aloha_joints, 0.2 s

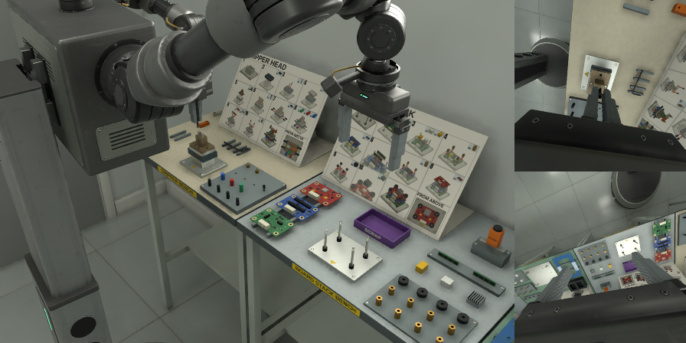R joints -6 125 9 120 -72 31 130, 358 -504 1313, 0 0 -100, 0 100 0, 110. L joints 90 42 -113 116 -69 -10 79, 436 285 1029, -1 0 -100, 99 11 -1, 9. Torso joints 931. Base. Camera -247 -1032 1774, 48 69 -54, 82 -58 -1
[1.564, 0.726, -1.980, 2.028, -1.200, -0.178, 1.379, 0.08, -0.100, 2.184, 0.154, 2.094, -1.258, 0.534, 2.261, 1.00, 0.931, 0.000, 0.000, 0.000]

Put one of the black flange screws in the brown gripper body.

[1.509, 0.741, -1.994, 1.990, -1.164, -0.223, 1.323, 0.00, -0.101, 2.183, 0.153, 2.093, -1.258, 0.533, 2.259, 1.00, 0.931, 0.000, 0.000, 0.000]
